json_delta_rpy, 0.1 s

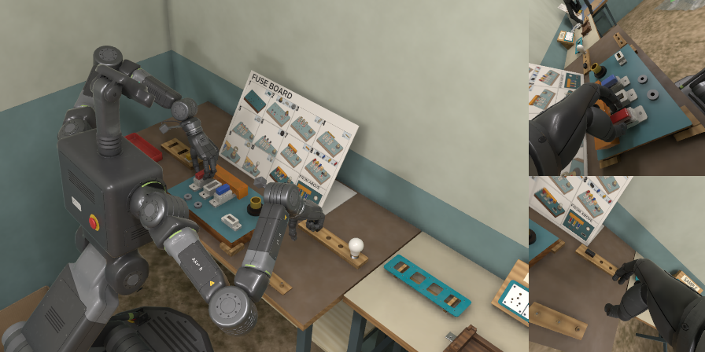R 358 -417 171, 0 1 -100, 100 -1 0, 49, tips 15 14 124, 24 79 126, 6 79 126, -10 40 66, -21 39 60. L 371 67 89, -6 1 -100, -6 100 1, 30, tips 15 -24 124, 24 -70 125, 7 -70 125, -10 -41 65, -22 -39 60. Base. Camera -507 -1193 1272, 53 58 -62, 74 -67 1

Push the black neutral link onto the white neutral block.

{"right": {"position": {"x": 7.5, "y": 3.9, "z": -3.0}, "grip": 0.41}, "left": {"position": {"x": -0.1, "y": 0.0, "z": 11.0}}}
